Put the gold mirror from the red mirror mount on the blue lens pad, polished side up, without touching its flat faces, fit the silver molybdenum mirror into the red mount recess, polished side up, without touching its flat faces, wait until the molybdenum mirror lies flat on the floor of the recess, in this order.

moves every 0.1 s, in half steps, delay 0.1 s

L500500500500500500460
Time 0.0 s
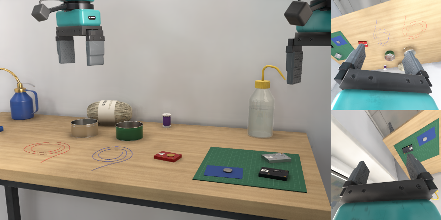C513 R559522381500600500424500565094 L450518439499600499424500565094

L513506501502504499460
L530516502502510496460
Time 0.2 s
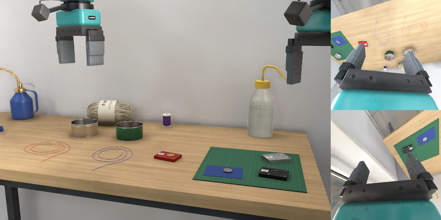C513 R559522381500600500424500565094 L451518440500600500425500566094

L549528507504514495500
L566538511506514494500
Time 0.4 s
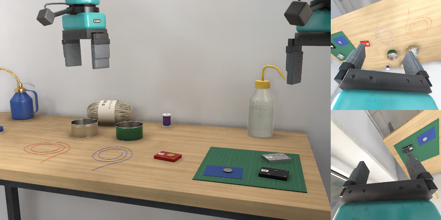C513 R559522381500600500424500565094 L456521440502600501429501570092

L579546509506514494460
L582546510505514492460
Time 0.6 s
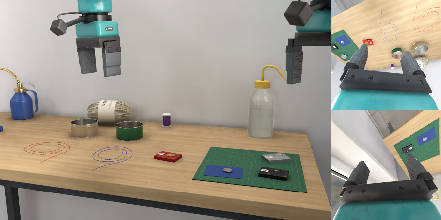C513 R559522381500600500424500565094 L464526441504600503432500574074

L586550512503514493460
L584554513504514495462
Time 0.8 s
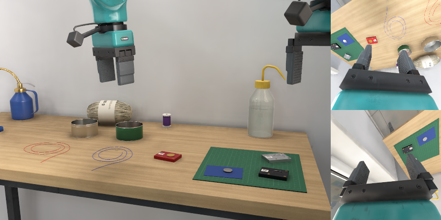C513 R559522381500600500424500565094 L474532443506600503437501577056

L580556511506514494500
L580560511506514494500
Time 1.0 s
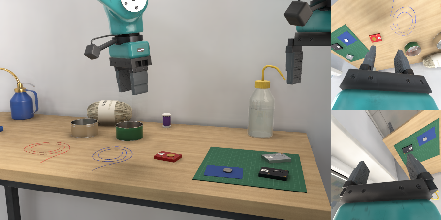C513 R559522381500600500424500565094 L482538444508600505441501581038

L575564510506514494500
L565566509505514492500
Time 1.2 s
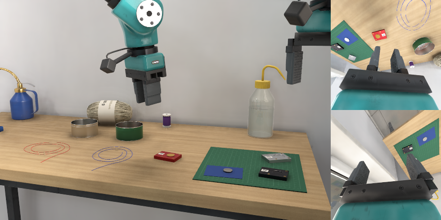C513 R559522381500600500424500565094 L491545445510599506445500584027

L552566507505512492500
L536562505506512494500
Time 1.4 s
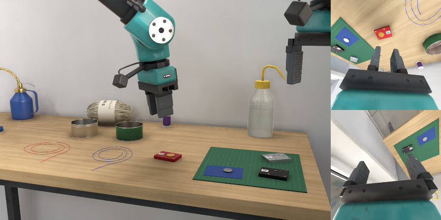C513 R559522381500600500424500565094 L497552446513599507449500586027

L524556501
L515544502501504497500
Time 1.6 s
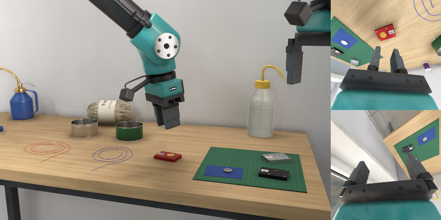C513 R559522381500600500424500565094 L499559446515599508452500588027

L508528502
hold
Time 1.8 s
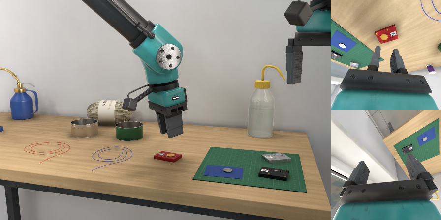C513 R559522381500600500424500565094 L500562447515599508453500588027

hold
L500504500
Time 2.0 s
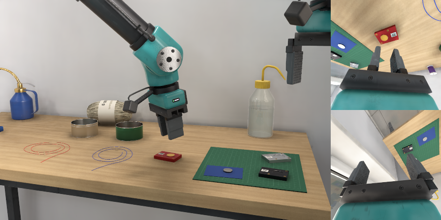C513 R559522381500600500424500565094 L500562447515598508453500588027

L506516498
L512530497499500503500
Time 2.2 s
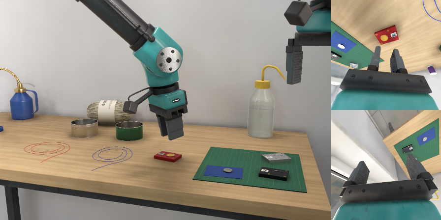C513 R559522381500600500424500565094 L501564447515598508453500588027

L514534496498502504500
L512530497
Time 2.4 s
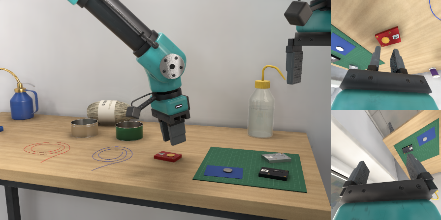C513 R559522381500600500424500565094 L503567446514599507454500589027

L507518500
hold
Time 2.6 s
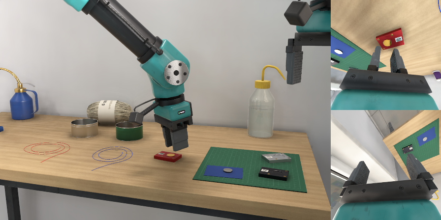C513 R559522381500600500424500565094 L503570446514599507454500589027

L500500500
hold
L500502500
L500510500
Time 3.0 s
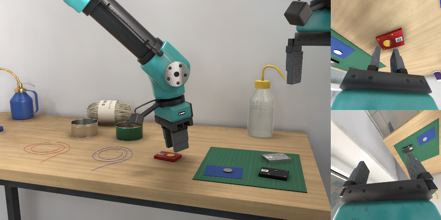C513 R559522381500600500424500565094 L503570446514599507454500589027

L499516498
L499518498
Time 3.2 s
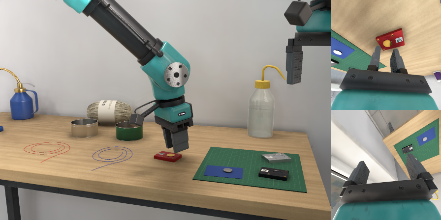C513 R559522381500600500424500565094 L503571446514599507454500589027

L500514500501500502500
hold
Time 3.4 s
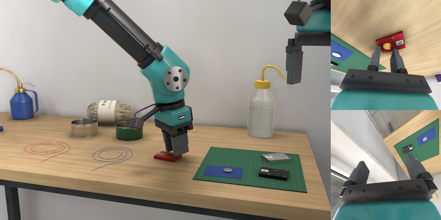C513 R559522381500600500424500565094 L503573446514599507454500589027

hold
L500502500500500500497
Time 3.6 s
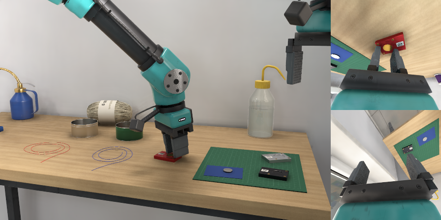C513 R559522381500600500424500565094 L503573446513599507454500589027

L500502500500500500496
hold
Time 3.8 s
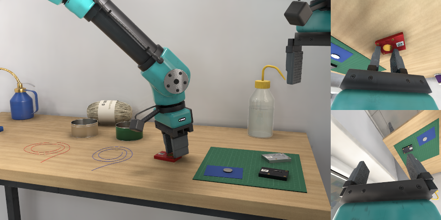C513 R559522381500600500424500565094 L503573446513599507454500589024

L500502500500500500497
hold
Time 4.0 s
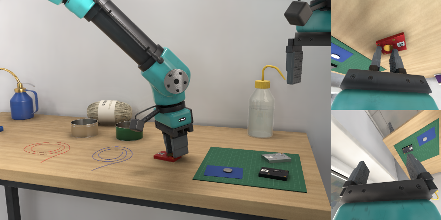C513 R559522381500600500424500565094 L503573446513599507454500589021

L500502500500500500497
hold
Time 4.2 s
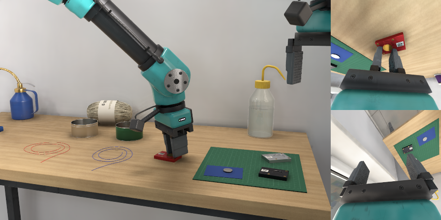C513 R559522381500600500424500565094 L503573446513599507454500589020

hold
L500502500502500499496
L500502500502500499509
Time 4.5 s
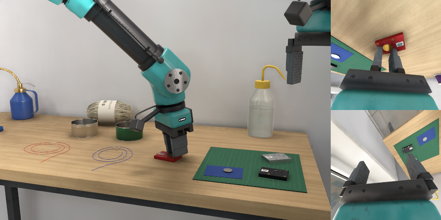C513 R559522381500600500424500565094 L503573446513599507454500589019

hold
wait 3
L500500500
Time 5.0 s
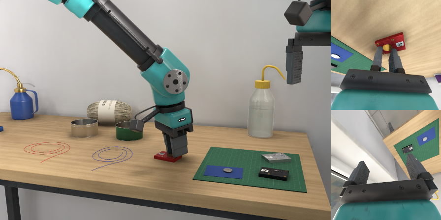C513 R559522381500600500424500565094 L503573446513599507454500589020

L500496500
L500490500
L502484499
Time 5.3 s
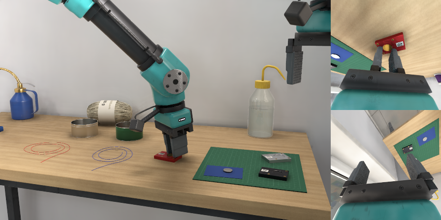C513 R559522381500600500424500565094 L503573446513599507454500589020

L507480493
L514476484
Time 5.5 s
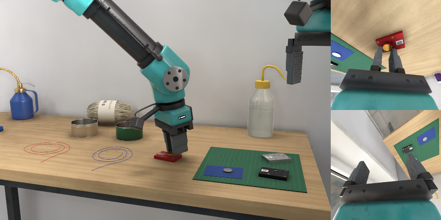C513 R559522381500600500424500565094 L504571446514599507454500589020

L531482466
L547494451
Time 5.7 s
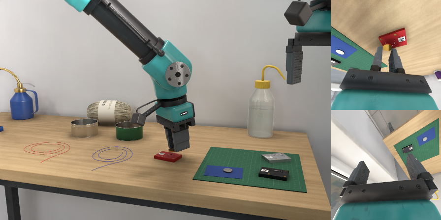C513 R559522381500600500424500565094 L506568443514599508454500589020

L556500439
L557498436
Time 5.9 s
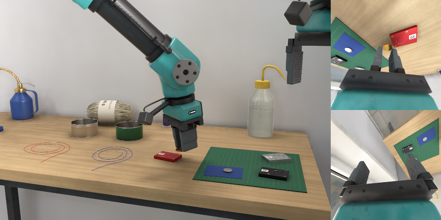C513 R559522381500600500424500565094 L512568437513599508454499589020

L556500439
L548504449
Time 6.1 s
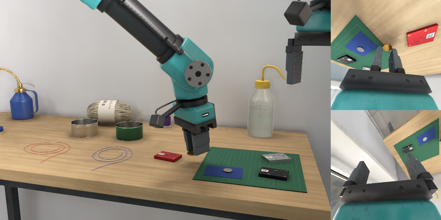C513 R559522381500600500424500565094 L518568430513599508454499589020

L538512459
L529520470
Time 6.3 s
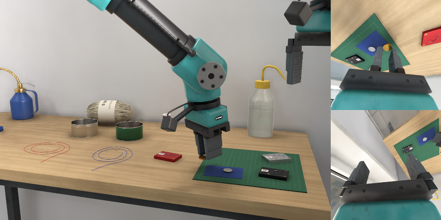C513 R559522381500600500424500565094 L523568425513599508454499589020

L514524484
L506524494
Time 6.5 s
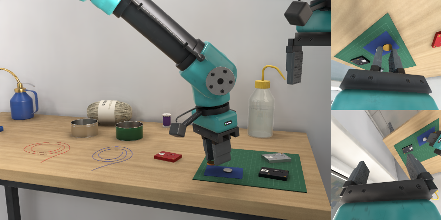C513 R559522381500600500424500565094 L526571422513599508454499589020

L502516499
L500510500
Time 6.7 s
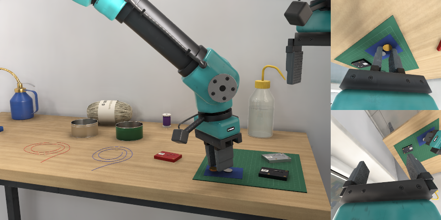C513 R559522381500600500424500565094 L526573422513599508454499589020

hold
hold
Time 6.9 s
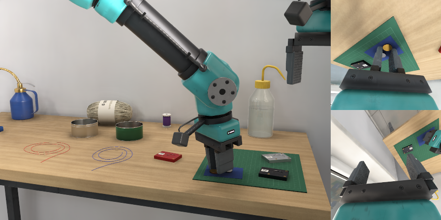C513 R559522381500600500424500565094 L526574422513599508454500589020

hold
L500500500498500501510
L500500500500500500507
